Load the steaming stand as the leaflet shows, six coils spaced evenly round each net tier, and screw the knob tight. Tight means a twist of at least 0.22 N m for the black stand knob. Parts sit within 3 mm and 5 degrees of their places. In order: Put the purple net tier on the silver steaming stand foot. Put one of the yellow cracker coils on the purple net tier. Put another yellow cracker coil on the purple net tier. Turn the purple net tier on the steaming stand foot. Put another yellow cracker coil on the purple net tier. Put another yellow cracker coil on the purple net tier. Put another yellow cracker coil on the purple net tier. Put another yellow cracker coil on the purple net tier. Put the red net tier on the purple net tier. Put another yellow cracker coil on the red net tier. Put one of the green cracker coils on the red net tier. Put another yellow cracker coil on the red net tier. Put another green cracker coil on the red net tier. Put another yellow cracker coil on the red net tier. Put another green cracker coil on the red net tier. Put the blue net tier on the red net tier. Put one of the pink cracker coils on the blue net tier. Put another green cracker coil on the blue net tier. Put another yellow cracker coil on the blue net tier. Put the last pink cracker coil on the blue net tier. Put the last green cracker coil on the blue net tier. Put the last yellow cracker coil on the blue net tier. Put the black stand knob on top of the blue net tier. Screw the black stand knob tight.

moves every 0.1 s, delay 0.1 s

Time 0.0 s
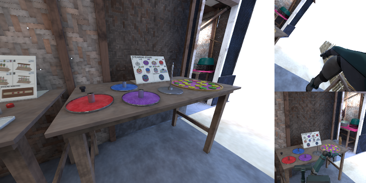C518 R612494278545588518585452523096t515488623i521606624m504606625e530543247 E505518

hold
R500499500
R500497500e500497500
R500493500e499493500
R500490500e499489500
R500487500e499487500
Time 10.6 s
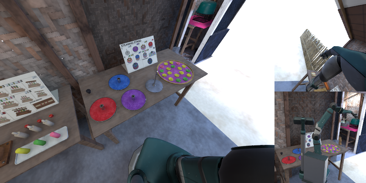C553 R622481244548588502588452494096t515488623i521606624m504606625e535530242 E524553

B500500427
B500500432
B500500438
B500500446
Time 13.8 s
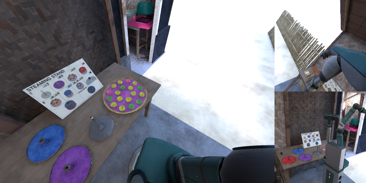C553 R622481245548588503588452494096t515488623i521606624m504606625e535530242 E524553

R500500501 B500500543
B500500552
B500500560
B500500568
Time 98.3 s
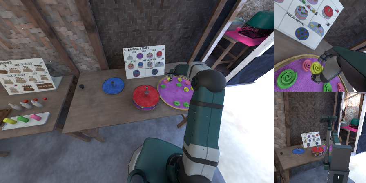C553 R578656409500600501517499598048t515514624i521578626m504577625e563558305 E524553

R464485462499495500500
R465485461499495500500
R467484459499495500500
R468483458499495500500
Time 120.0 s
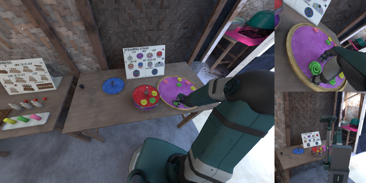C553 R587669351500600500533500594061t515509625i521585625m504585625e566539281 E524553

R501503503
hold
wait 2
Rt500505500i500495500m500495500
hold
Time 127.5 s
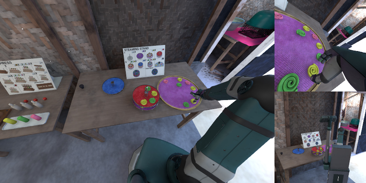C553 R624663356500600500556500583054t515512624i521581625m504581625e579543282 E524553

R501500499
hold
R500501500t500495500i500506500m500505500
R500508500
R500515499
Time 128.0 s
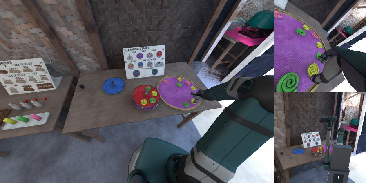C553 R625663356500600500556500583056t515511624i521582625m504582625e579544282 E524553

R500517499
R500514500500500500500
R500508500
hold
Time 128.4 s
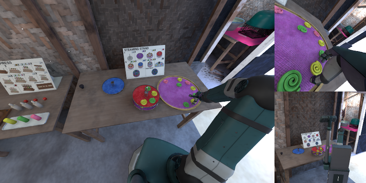C553 R625669356500600500556500583063t514508624i521586625m504586625e582547286 E524553

hold
hold
R500500500t501506500i500494500m500495500
hold
Ri500494500m500495500
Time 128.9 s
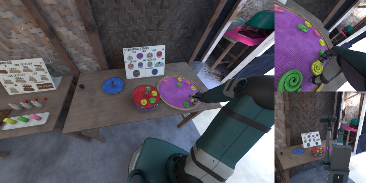C553 R625670356500600500556500583061t515509624i521585625m504585625e582547286 E524553

Rt500504500i500495500m500495500
Rt500504500i500495500m500495500
Rt500499500i500501500m500495500
Ri500501500m500495500
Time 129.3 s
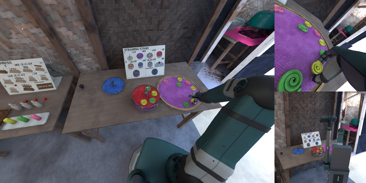C553 R625670356500600500556500583051t515513624i521579625m504578625e582547286 E524553

Rt500503500i500498500m501500500
Rt500508500i500495500m500500499
Rt501513499i500493499m500499499
Ri500493499m500497499
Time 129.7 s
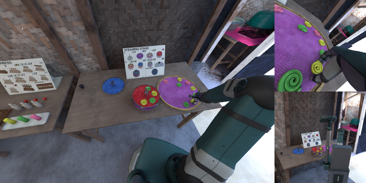C553 R625670356500600500556500583050t515513625i521579625m504577625e582547286 E524553

R500499500i500492499m500495499
R500493500
R499485501
R496475503500499500500
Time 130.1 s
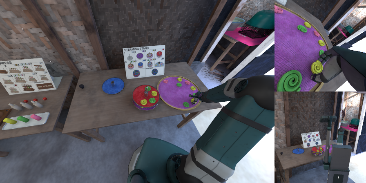C553 R625668356500600500556500583048t515514625i522579625m504577625e581547285 E524553

R491468506500497500500
R479470514500494500500
R467476522500492500500
R459484526500490500500
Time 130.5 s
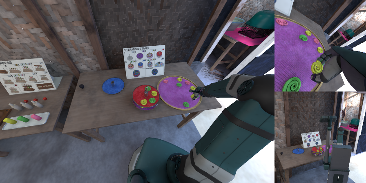C553 R618656360500600500551499586048t515514625i522578625m504576625e576541280 E524553

R454489527500489500500
R451491525500489501500
R450492523500489501500
R450492521500489500500
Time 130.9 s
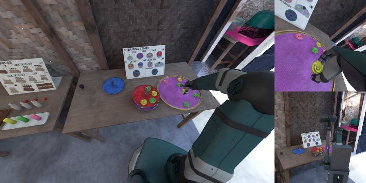C553 R599651371500600500536500593048t515514625i522578625m504576625e569540281 E524553

R449492519500489501500
R447491517500490501500
R447491515500489501500
R447492513500489500500
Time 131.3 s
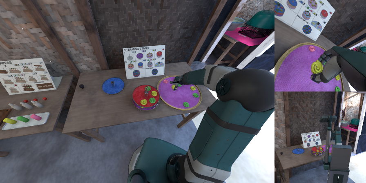C553 R578647378500600500521500598048t515514625i522578625m504576625e562539282 E524553

R446492510500489500500
R445492508501490501500
R445492506501490501500
R445492504500489500500
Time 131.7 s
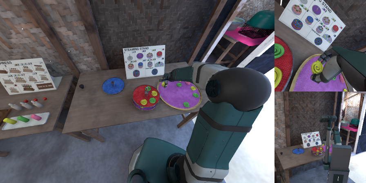C553 R556644383500600500505500600048t515514625i522578625m504576625e555539283 E524553

R445492502500489500500
R445492499500490501500
R445492496500490501500
R445492493500489500500
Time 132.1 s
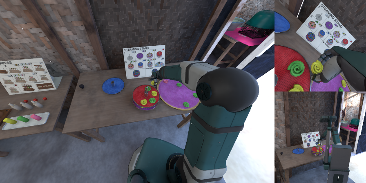C553 R533640383500600500489500599048t515514625i522578625m504576625e548539282 E524553

R447492489500489500500
R452495481500491501500
R459500474500492501500
R474515479500494500500
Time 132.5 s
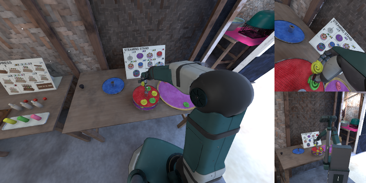C553 R512638377500600500474500597048t515514625i522578625m504576625e543538279 E524553

R487528488500497500500
R494529496
R497521498
R499510499
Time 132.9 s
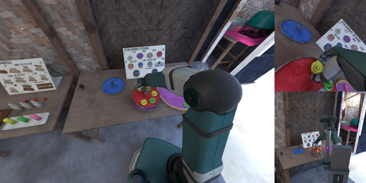C553 R507648372500600500470500595048t515514625i522578625m504576625e540539281 E524553

hold
R500500500500500500500
hold
Rt500508499i499494500m501498500
Rt500503500i500498500m500499500
Rt500499500i500501500m500501500
Rt500498500i500502500m500502500
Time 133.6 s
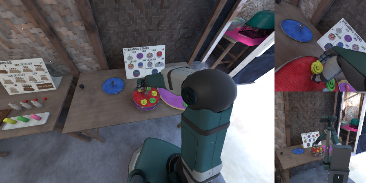C553 R507650372500600500470500595051t515512625i522580625m504577625e539540282 E524553

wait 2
R501498500
R501491500
R501483500
R502473504500501500500t500501500m500502500
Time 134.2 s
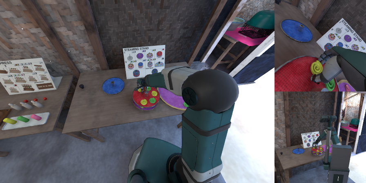C553 R507648372500600500470500595053t515512624i521581626m504579625e540539281 E524553

R507468510500502500500
R522480517500505500500
R537498520500508500500
R547507515500510500500
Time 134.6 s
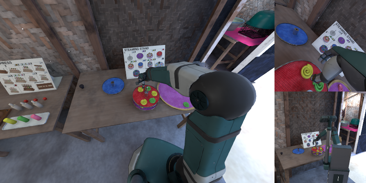C553 R512638377500600500474500597053t515512624i521581626m504580625e542537278 E524553

R551509506500510500500
R553508499500510500500
R555509496500511500500
R555509493500511500500
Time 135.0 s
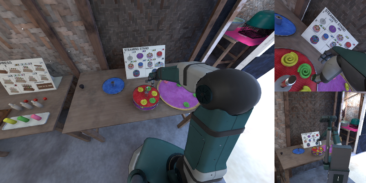C553 R532641380500600500489500599053t515512624i521581626m504580625e547538280 E524553

R554509490500510499500
R553509488500510499500
R553509487500511500500
R553509484500511500500
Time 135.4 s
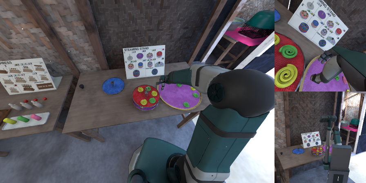C553 R554645376500600500505500600053t515512624i521581626m504580625e554537279 E524553

R552509481500511499500
R551509479500511499500
R550510477500511500500
R549510475500512500500
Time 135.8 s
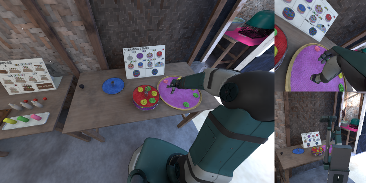C553 R575649369500600500521500598053t515512624i521581626m504580625e559536276 E524553

R548509473500512500500
R547509471499511499500
R545510470499511499500
R537515473500510499500
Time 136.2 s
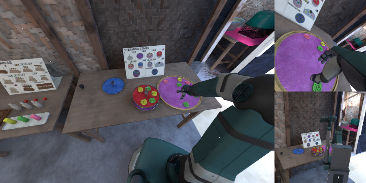C553 R595653357500600500538500592053t515512624i521581626m504580625e565536274 E524553

R528519478500508499500
R517519486
R508517494
R503510498
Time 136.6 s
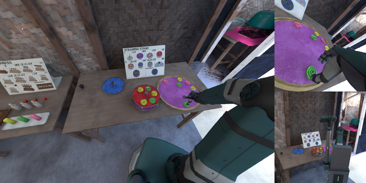C553 R606660349500600500548500588053t515512624i521581626m504581625e570537275 E524553

hold
hold
hold
R501508501t500495500i500506500m500506500
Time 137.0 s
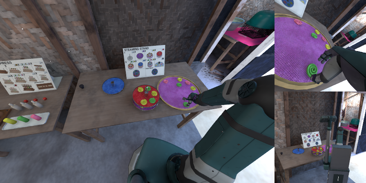C553 R607663348500600500548500588053t515512624i521581626m504580625e571538277 E524553

R501516501
R501518501
R501514501500501500500t500498500
R500508500
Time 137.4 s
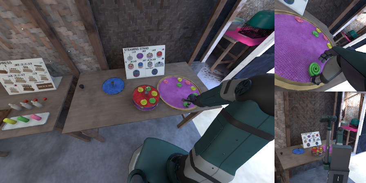C553 R607668348500600500548500588062t515508624i521586626m504586625e574541280 E524553

R500503500500500500500
hold
hold
Rt500505500i500495500m500495500
hold
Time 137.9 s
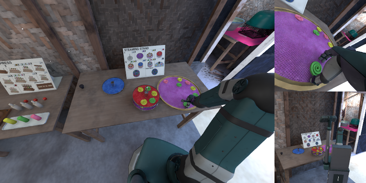C553 R607670349500600500548500587064t515507625i521586626m504586625e575542282 E524553

Ri500495500m500495500
Rt500504500i500495500m500495500
Rt500504500i500495500m500495500
Rt500504500i500495500m500495500
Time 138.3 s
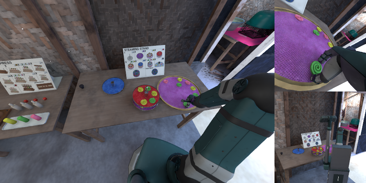C553 R607670348500600500548500587053t515512625i521580626m504580625e575542282 E524553

Rt500499500i499500500m500495500
Rt500501500i500499500m500499500
Rt500505499i500497499
Rt500511499i500494499m500499499
